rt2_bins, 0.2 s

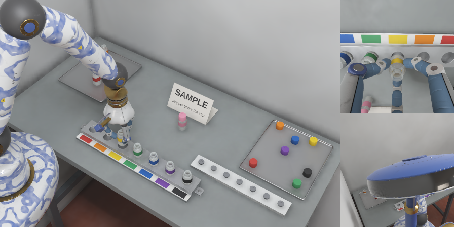R 391 -144 70, 0 0 -100, 50 87 0, 25, tips 0 -21 146, 18 10 146, -17 9 145. Base. Camera -286 -795 1134, 57 39 -72, 56 -83 0

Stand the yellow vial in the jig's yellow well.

0 128 128 125 128 128 128 238 128 128 128 128 128 128 128 128 128 128 128 128
